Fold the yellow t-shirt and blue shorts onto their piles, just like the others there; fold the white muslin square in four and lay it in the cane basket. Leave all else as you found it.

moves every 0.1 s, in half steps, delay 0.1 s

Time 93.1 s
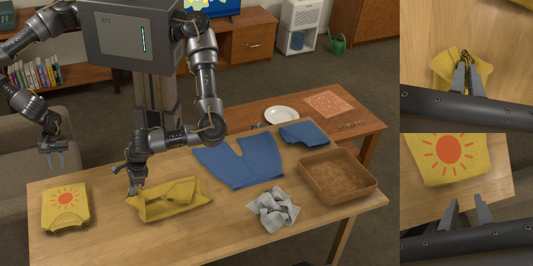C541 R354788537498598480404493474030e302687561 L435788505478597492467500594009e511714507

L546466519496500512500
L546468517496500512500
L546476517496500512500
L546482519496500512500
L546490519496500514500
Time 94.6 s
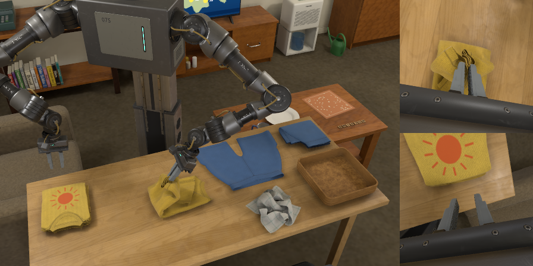C541 R354788537498598480404493474030e302687561 L471785519446582481467500594009e568706542

L536524513497500510500
L532526515497500508500
L530528514497500508500
L527528512497500508500
L527528510497500508500
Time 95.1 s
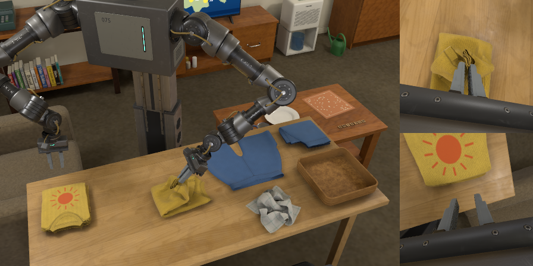C541 R354788537498598480404493474030e302687561 L480791522440577479467500594009e573703550

L523528509497498508500
L521528509497498508500
L519528509497500506500
L519526509497500506500
L513518506
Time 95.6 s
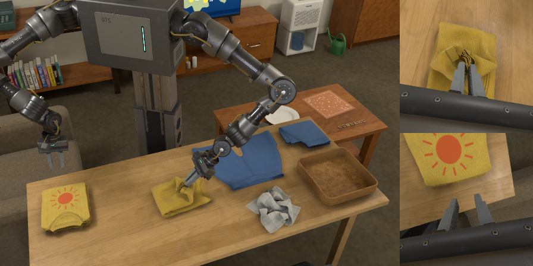C541 R354788537498598480404493474030e302687561 L486799524435572477467500594009e574704554

hold
hold
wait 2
L504502503
L506502503
L510504503
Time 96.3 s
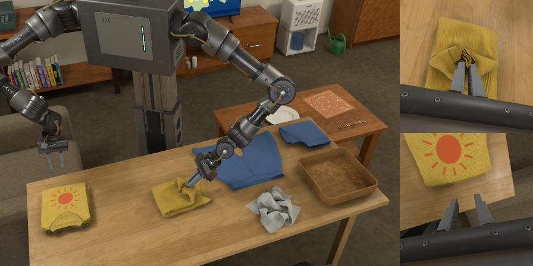C541 R354788537498598480404493474030e302687561 L487801525434571476466500594009e574705556

L510504503
L510504503
L508502503500500502512
L506502503
hold
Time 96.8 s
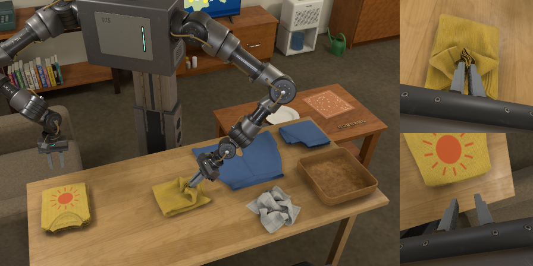C541 R354788537498598480404493474030e302687561 L490802526434571476466500594009e575705556

hold
L500500502502500500515
hold
hold
hold
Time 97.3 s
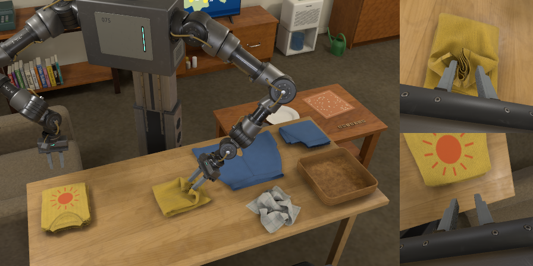C541 R354788537498598480404493474030e302687561 L490802526433571477466499594036e575705556

L500500500498500500515
hold
L498500500500500500500
hold
L500500500500500500505
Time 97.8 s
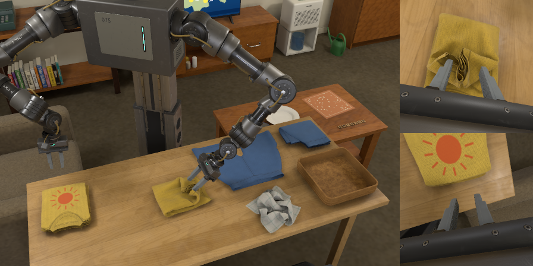C541 R354788537498598480404493474030e302687561 L490802526433571476466500594051e575705556

hold
hold
hold
hold
L496490499503500494500
L492482497503500490500
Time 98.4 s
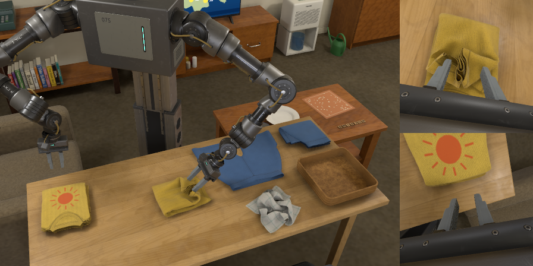C541 R354788537498598480404493474030e302687561 L490802526433571476466500594056e575705557

L489478494504500486500
L486480496506500487500
L486480496506500485500
L487482494504500484500
L485486494506502485500
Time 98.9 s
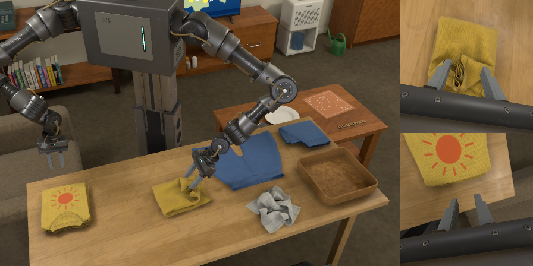C541 R354788537498598480404493474030e302687561 L487797525443579480466500594056e575702553

L481492493507500483500
L477496491507500483500
L473500490506500485500
L469502490506500485500e465524461
L465504489507500483500
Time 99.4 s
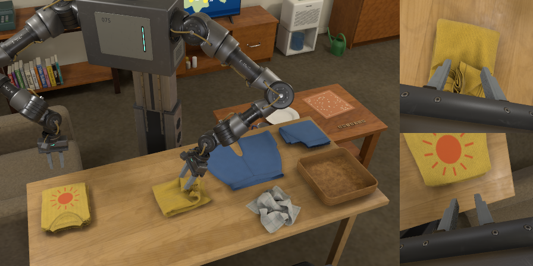C541 R354788537498598480404493474030e302687561 L482796523454587484466499594056e570705547

L462504486507500481500
L462504486507502481500
R500500500 L464504487507502481500
L469506490507500481500
L473510490507500481500
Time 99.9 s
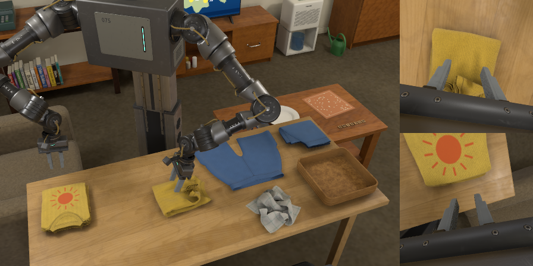C541 R354788537498598480404493474030e302687561 L472797520468594489467499594056e557713535

L479516491507500483500
L485528492504500484500
L488538496504500484500
L492540499504500484500
L496534497504500486500
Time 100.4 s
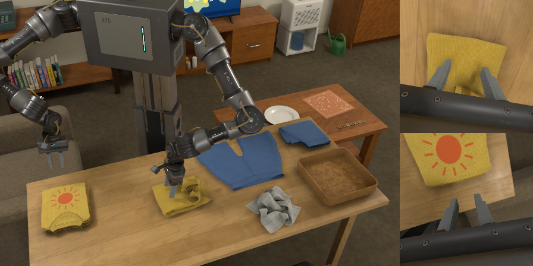C541 R354788537498598480404493474030e302687561 L468803518482598494467500594056e543719527

L504522501503500492500
L511510506
L523504509
L531502512
L536502513
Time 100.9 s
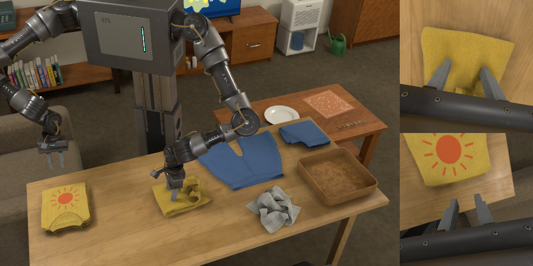C541 R354788537498598480404493474030e302687561 L470807519487599496467500594056e539721526

L542502516
L546502517
L548500517
L546500519
L544502516
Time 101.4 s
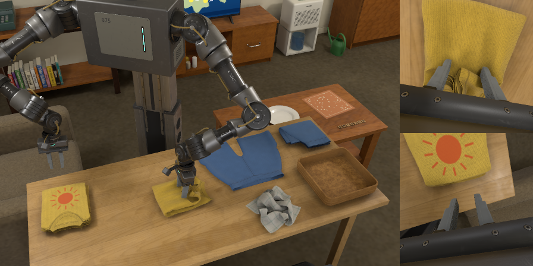C541 R354788537498598480404493474030e302687561 L481808523487599496467500594056e549718531

L540502516
L536502513
L533502513
L533502513500500502500
L533502513
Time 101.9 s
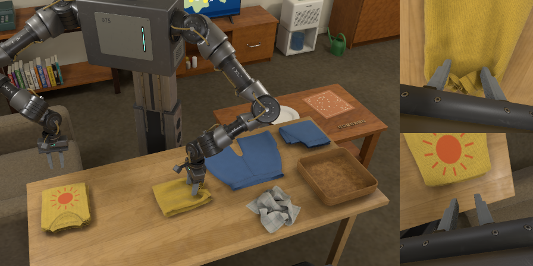C541 R354788537498598480404493474030e302687561 L491808527487599496467500594056e558714536

L533502513
L531502510500500502500
L529502512
L527502510
L527502510498500502500
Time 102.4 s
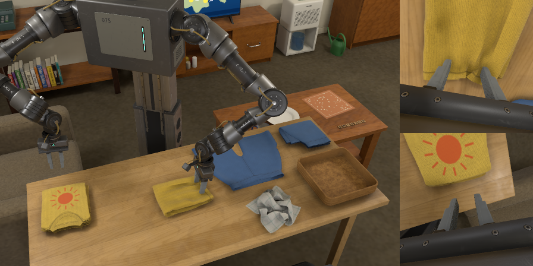C541 R354788537498598480404493474030e302687561 L499809530485599495467499594056e564709541

L527502510
L525500510
L523500509
L521502509
L521502509500500502500
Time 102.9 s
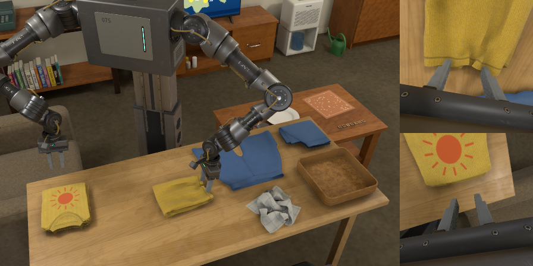C541 R354788537498598480404493474030e302687561 L505809532485599494467500594056e569706544

L519502507
L514500504
hold
hold
L498500500
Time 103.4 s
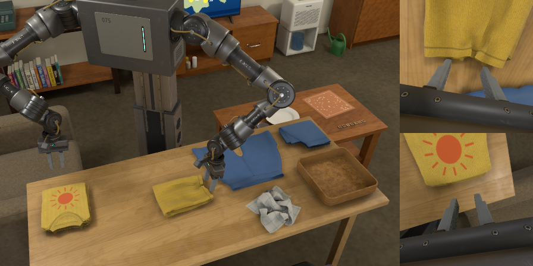C541 R354788537498598480404493474030e302687561 L508810533484599494467500594056e571703546

hold
hold
L504486503
L509470507500498500500
L513458510500496500500
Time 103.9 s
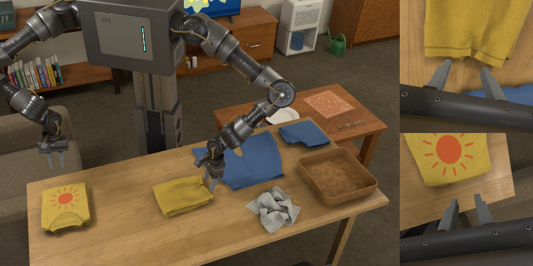C541 R354788537498598480404493474030e302687561 L509808533484599494466500594056e572703546

L514456514502496500500
L518454517500494500500
L522452517498492500500
L523452522496488499500
L523454525496486499500
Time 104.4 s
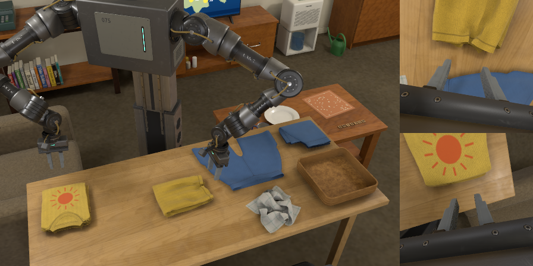C541 R354788537498598480404493474030e302687561 L513796537484599493461501592056e577693548

L522458529496486499500
L522462529494488499500
L520468529494488499500
L519476525496490499500
L512486516
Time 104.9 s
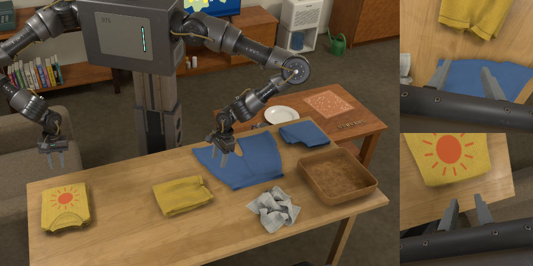C541 R354788537498598480404493474030e302687561 L519786545486598487451505587056e583682552

hold
hold
hold
B500500505
B500500518
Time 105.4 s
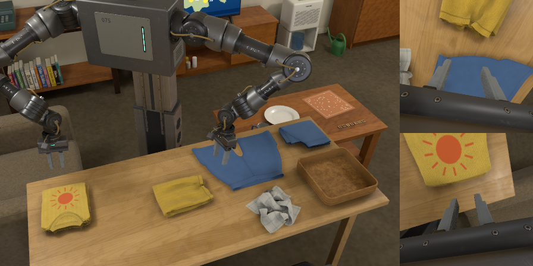C541 R354788537498598480404493474030e302687561 L520785546487598486450505586056e584679553

B500500536
L504500501 B500500551
R504498499 B500500559
B500500559
L500500502 B500500554
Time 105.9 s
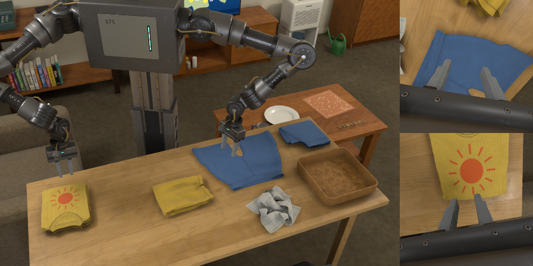C541 R368788524502598480409493459030e311687543 L531785560489598484436505577056e592679574

B500500539
B500500521
L496498497
R496502499
hold
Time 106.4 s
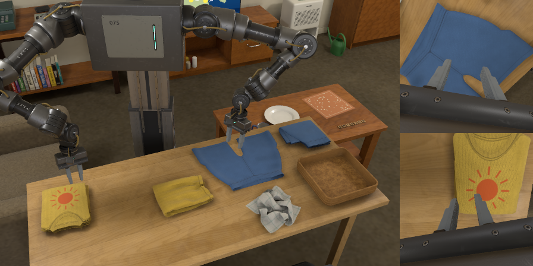C541 R378787518503598480414493450030e321687527 L536785569491598483429505570056e596679593

R500500502
hold
hold
hold
R502500500500500500503
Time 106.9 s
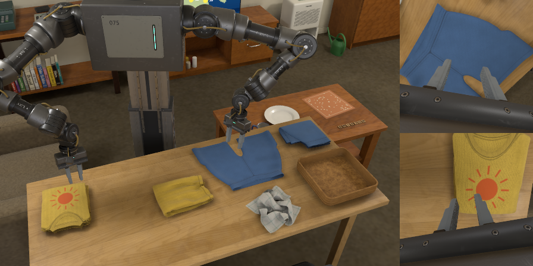C541 R378788518504598480414493450030e321687528 L535785569491598483429505570056e596679593

R516500498502502498500
R535500497505502497504
R547500497505502497500
R553500496505502497500
R557500496507504495500
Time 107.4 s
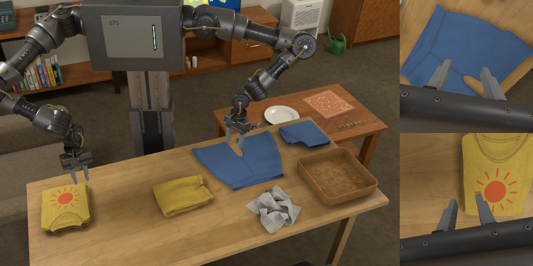C541 R385788518505598482413496451034e325688525 L535785569491598483429505570056e596679593

R559502496507504495504
R563502497509504495500e554504473
R567502496509504495500e558504474
R570502494509504495500e558506478
R571502496507504493504e555512484
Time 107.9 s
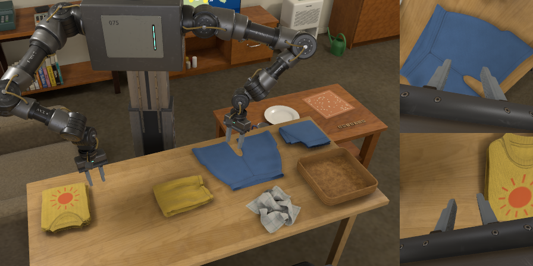C541 R401788516509599489411503454038e338690519 L535785569491598483429505570056e596679593

R571502496507504493500
R571504496509504493500
R573504496509504493500
R573506496509506493504
R576504495509506493500
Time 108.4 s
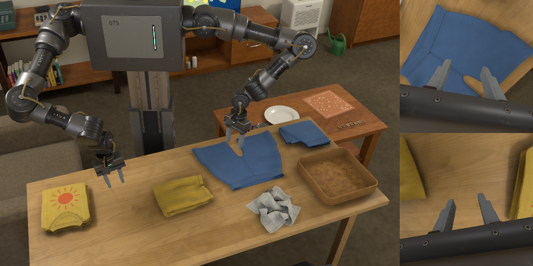C541 R419789515514599496410511458046e352693516 L535785569491598483429505570056e596679593

R573506496509504495500e559508494
R569508496507504497500e561506495
R567510498507504497500e565508497
R565514497504504499500
R563520497504502501500
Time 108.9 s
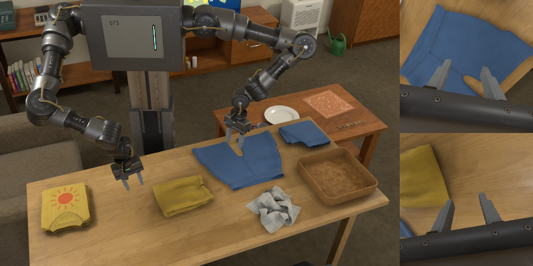C541 R438791515518598502409517463046e368696515 L535785569491598483429505570056e596679593

R559526498504502501500
R555526498502502500500
R551526497502502500500
R547526499502502500500
R541524498502504500500
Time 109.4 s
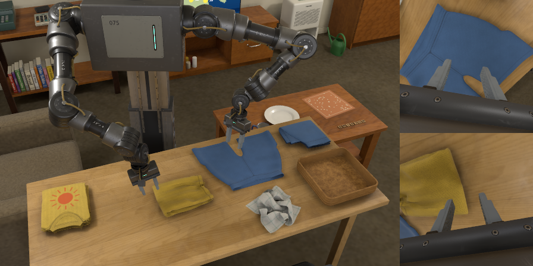C541 R452798514517598505408518465046e385701517 L535785569491598483429505570056e596679593

R536522499
R522514499
R508504499500500500500
hold
hold
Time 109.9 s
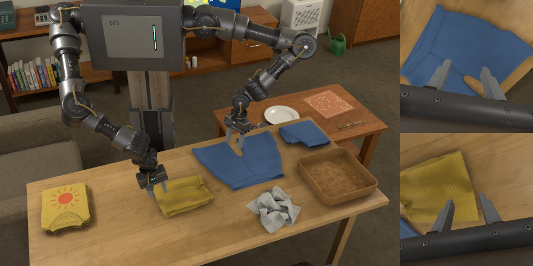C541 R458801514517598506407518467046e394704521 L536785569491598483429505570056e596679593

R498506500
R500512500
R500518502
R500518502
R500520500500500502500
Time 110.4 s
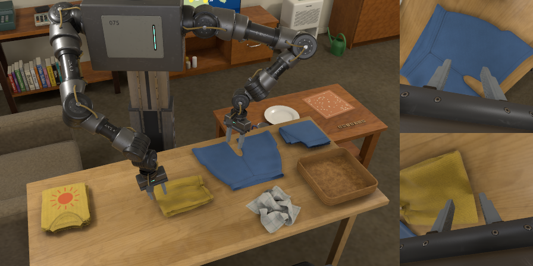C541 R458804514517598506407518467046e394705521 L535785569491598483429505570056e596679593

R500522498
R500522500
R498520500e509504505
R500518500
R500514498
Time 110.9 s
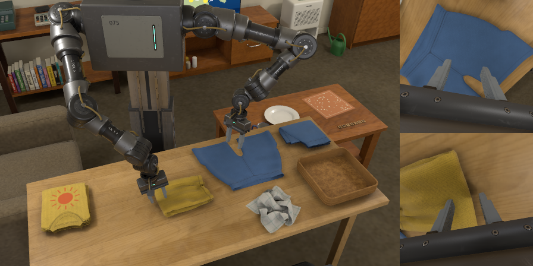C541 R458809514516599506407517467046e397707524 L535785569491598483429505570056e596679593

hold
R498502500
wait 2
R500500500
R500502500
hold
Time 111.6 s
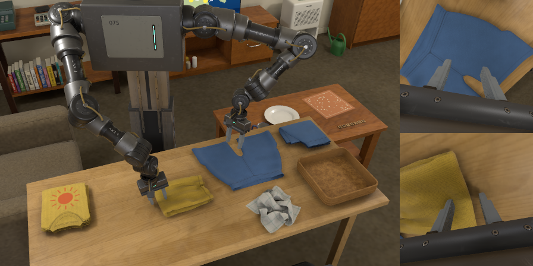C541 R458811514516599506407517467046e398708524 L535785569491598483429505570056e596679593

R500504500
R500504500
R500506500
hold
R500504502
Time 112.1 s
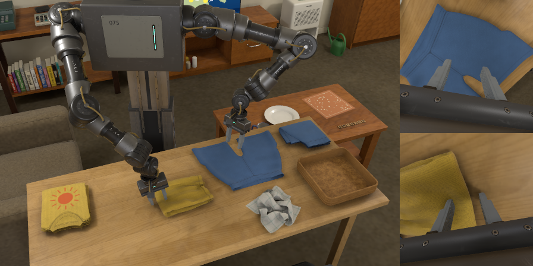C541 R458812513516599506407517467046e399708525 L535785569491598483429505570056e596679593

R500504502
R498506500
R498506500
hold
R500504502
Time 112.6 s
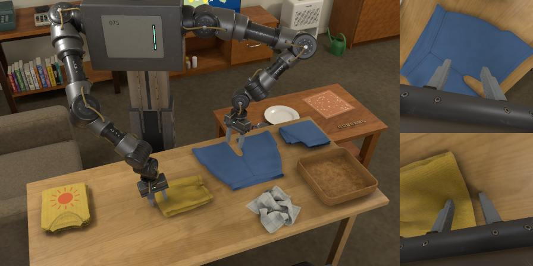C541 R458813513516599506407517467046e399709526 L535785569491598483429505570056e596679593

R502504500500500500496
R502504500
R504504501500500500491
hold
R502502500500500500496
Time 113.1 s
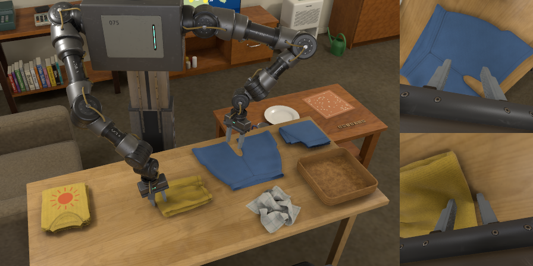C541 R458814514516599506407517467038e400710526 L535785569491598483429505570056e596679593

R504502503
R504502503500500500496
hold
R502504500500500500495
R504504501
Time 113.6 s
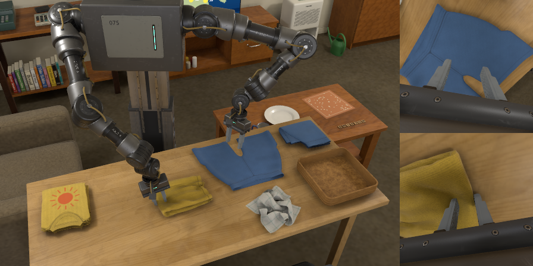C541 R459814514516598506407517467030e400710527 L535785569491598483429505570056e596679593

R502502500500500502495
R502502502
R502504502500500500495
hold
R502504502500500500494
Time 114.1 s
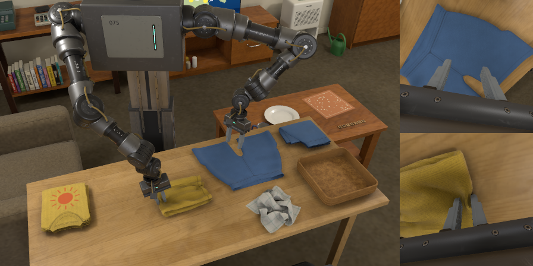C541 R460814514516598506407517467018e401710527 L535785569491598483429505570056e596679593

hold
R504504503502500502495
R504504503
R506504503500500500496
R504502503500500500500
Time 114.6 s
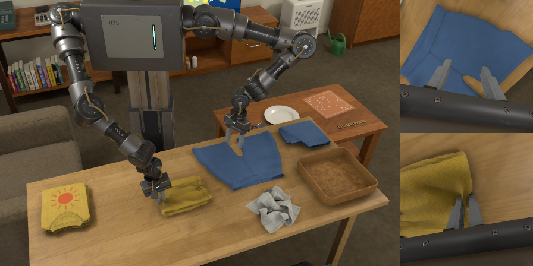C541 R461814515516599506407517467010e403710527 L535785569491598483429505570056e596679593

R502504502
R504504503
hold
hold
hold
